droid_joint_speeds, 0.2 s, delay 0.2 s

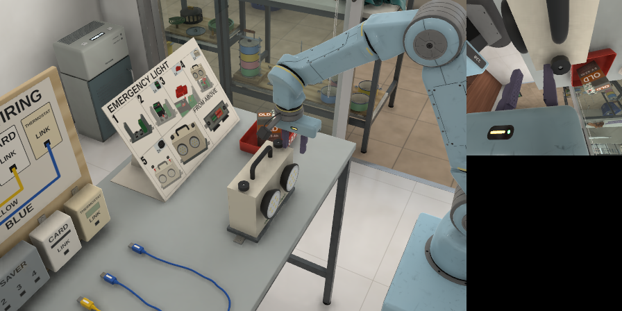R joints -4 20 -2 107 -16 63 74, 517 13 164, 0 0 -100, 100 0 0, 36. Torso joints 457. Camera 115 893 928, 42 -65 -64, -86 -51 -4

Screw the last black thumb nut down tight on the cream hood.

[-0.06, 0.08, 0.01, -0.12, -0.02, 0.05, 0.06, 0.50, 0.001]
